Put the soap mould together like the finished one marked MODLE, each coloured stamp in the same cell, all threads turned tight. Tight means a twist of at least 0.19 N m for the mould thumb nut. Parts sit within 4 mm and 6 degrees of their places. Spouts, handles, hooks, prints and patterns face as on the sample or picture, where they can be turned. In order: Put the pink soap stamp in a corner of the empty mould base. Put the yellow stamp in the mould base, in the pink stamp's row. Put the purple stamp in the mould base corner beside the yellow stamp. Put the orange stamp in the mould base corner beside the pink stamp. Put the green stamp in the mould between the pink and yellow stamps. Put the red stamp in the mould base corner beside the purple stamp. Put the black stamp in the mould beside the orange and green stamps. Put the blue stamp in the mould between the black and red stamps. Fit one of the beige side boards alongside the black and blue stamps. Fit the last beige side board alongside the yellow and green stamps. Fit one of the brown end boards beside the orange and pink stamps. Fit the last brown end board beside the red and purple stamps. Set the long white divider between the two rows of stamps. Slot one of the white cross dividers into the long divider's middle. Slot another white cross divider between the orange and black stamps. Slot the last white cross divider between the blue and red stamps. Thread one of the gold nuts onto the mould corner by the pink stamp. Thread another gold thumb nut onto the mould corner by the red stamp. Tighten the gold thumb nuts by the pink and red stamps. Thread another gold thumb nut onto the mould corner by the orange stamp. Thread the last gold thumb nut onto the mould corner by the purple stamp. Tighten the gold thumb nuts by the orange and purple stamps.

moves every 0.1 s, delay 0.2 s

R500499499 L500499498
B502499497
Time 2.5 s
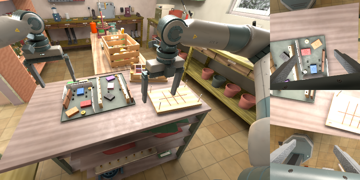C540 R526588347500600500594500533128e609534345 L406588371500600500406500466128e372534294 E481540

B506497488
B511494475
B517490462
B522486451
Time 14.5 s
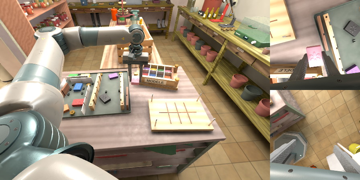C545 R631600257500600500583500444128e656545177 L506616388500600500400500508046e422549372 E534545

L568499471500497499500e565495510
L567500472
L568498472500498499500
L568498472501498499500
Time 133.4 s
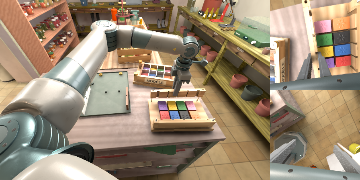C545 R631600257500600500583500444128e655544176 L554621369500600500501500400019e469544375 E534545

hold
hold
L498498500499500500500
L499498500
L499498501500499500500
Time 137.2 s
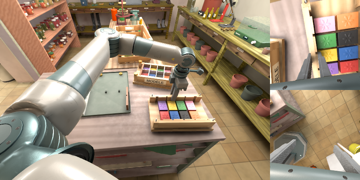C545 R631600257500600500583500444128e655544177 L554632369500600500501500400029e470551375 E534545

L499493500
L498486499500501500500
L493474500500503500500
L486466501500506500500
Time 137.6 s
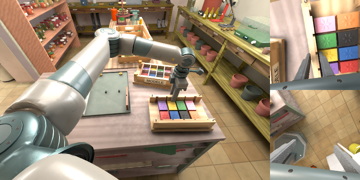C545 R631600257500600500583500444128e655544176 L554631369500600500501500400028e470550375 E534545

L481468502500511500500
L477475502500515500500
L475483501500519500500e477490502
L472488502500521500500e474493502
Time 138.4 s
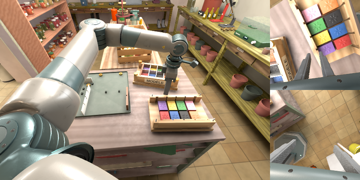C545 R631599257500600500583500444128e655544176 L540618370500600501466501406028e455542376 E534545

L458497504499523501500
L460499503500523501500
L462500503500524501500
L463500502500524500500
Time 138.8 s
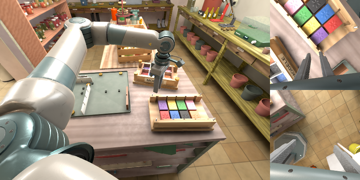C545 R631599257500600500583500444128e655544176 L527616372500600500442500418028e442542376 E534545

L462500503500524500500
L462499503500523500500
L462499503500523500500e465499492
L462499503500524501500
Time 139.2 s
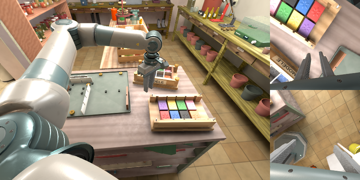C545 R631599257500600500583500444128e655544177 L513616373500600500420501440028e429544374 E534545

L461500503500524501500
L460502503500524501500
L461504503500523500500
L464506503500523500500
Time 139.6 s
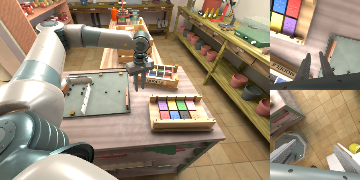C545 R631599257500600500583500444128e656544177 L502617374500600500408500461028e417544370 E534545

L470509502500521500500
L475511502500519501500
L479516501500515501500
L482520501500511501500
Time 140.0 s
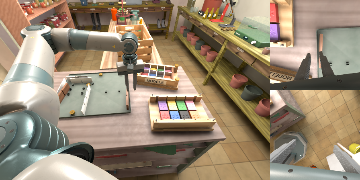C545 R631599257500600500583500444128e656544177 L491621375500600500401500487028e407547366 E534545

L487521500500507500500
L493517500
L497510500
hold
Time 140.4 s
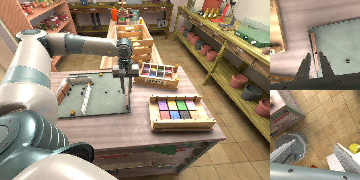C545 R631599257500600500583500444128e656544177 L487627375500600500400500496028e403550365 E534545

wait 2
L499499499
hold
L500502499
L500507499
L501515499
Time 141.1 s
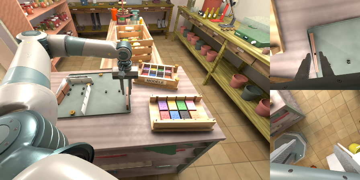C545 R631599257500600500583500444128e656544177 L487628375500600500400500495028e403550364 E534545

L500522499e505504503
L500523499e505507502
L499519499e505505502
L499513499
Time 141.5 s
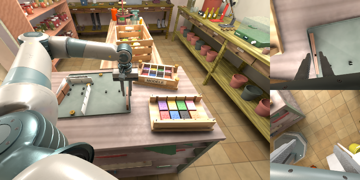C545 R631600257500600500583500444128e656544177 L487633375500600500400500495028e404552365 E534545

hold
hold
hold
L500499499500500500472
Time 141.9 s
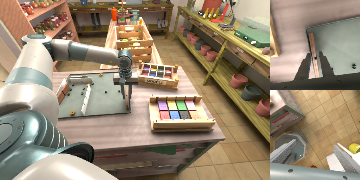C545 R631600257500600500583500444128e656544177 L487638375500600500400500495028e404553365 E534545

hold
hold
hold
hold
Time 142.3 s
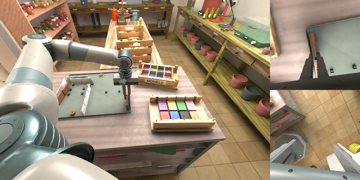C545 R631600257500600500583500444128e656544177 L487638375500600500400500495011e405553365 E534545

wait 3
L500499500
hold
hold
L500499499
hold
hold
L499493499
L499485499
L499470499
L501456499
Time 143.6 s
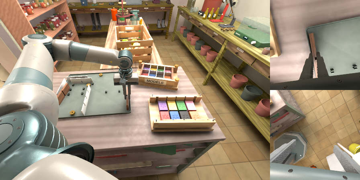C545 R631600257500600500583500444128e656544177 L487637375500600500400500495011e404553365 E534545

L508445497
L518443495
L535451490e533476514
L550464486
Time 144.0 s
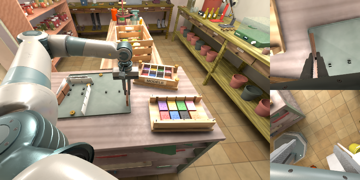C545 R631600257500600500583500444128e656544177 L489623375500600501400500495011e405548365 E534545

L560478483
L565488482
L566495481500501500500
L567498481e570496514
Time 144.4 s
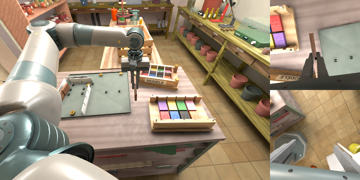C545 R631600257500600500583500444128e656544177 L507611370499600500400499495011e423541372 E534545

L567499481500501499500e572494509
L567499481500501499500
L567499481
L567498481500501499500
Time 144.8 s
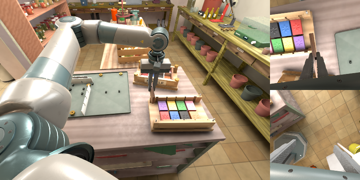C545 R631600257500600500583500444128e655544177 L530611364499600500400499496011e446540376 E534545

L567499481
L567499482
L566499482501501499500
L566499482e568498483
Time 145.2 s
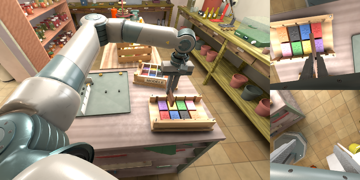C545 R631600257500600500583500444128e655544177 L552611358499600500400499497011e469539374 E534545

L564501482
L561502483
L553506485
L543508488
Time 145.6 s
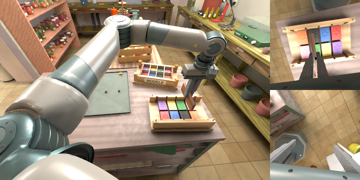C545 R631600257500600500583500444128e655544177 L574612353499600500400499498011e491539369 E534545

L528509492
L516509496500501499500
L506507498
hold
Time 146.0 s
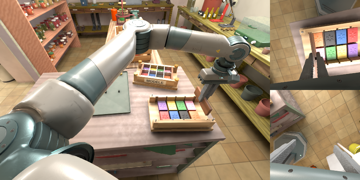C545 R631600257500600500583500444128e655544177 L585614350499600500400499498011e502542364 E534545

hold
hold
hold
hold
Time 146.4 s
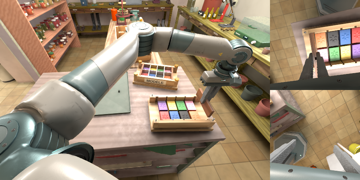C545 R631600257500600500583500444128e655544177 L586616349500600500400500499011e503543363 E534545

L498498500
L497498500
hold
hold
L498499500
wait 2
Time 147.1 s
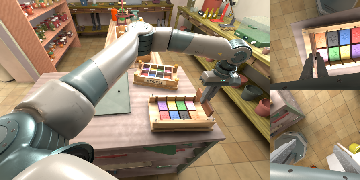C545 R631600257500600500583500444128e655544177 L586616350500600500400500499011e502542364 E534545

L498504499
L498508499
L498512499
L498512500
L499510500
L499508500
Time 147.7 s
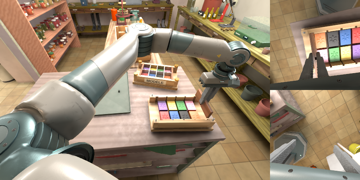C545 R631600257500600500583500444128e655544177 L586619349499600500400499499011e502544364 E534545

L499505499
hold
hold
hold
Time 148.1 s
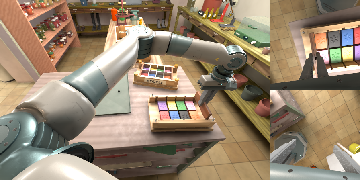C545 R631600257500600500583500444128e655544177 L586622349500600500400500499011e502546364 E534545

L499505500
L499511500
L499517500
L499520500
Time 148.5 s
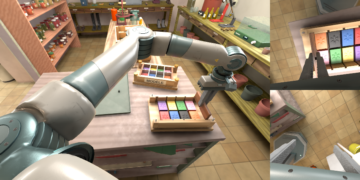C545 R631600257500600500583500444128e655544177 L586623349499600500400499499011e503547364 E534545

L499520500
L499519500
L499515500
L499511499
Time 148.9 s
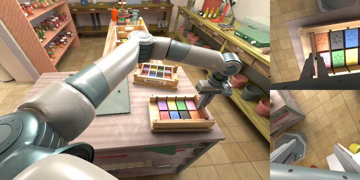C545 R631600257500600500583500444128e655544177 L586630349499600500400499499011e503551364 E534545

L499506499
hold
hold
L499501500500500500510
